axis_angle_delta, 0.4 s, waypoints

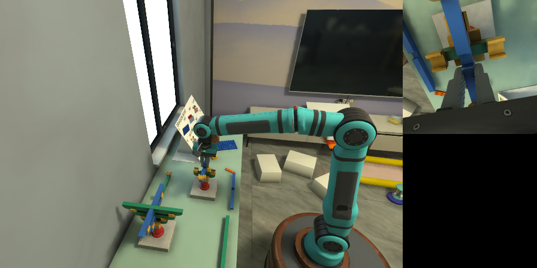R 703 -21 904, 0 0 -100, 99 11 0, 15. Camera 467 758 1639, 25 -79 -56, -95 -30 -2

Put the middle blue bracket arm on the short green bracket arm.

position: 0.0 0.0 -0.3; gripper: 2.7
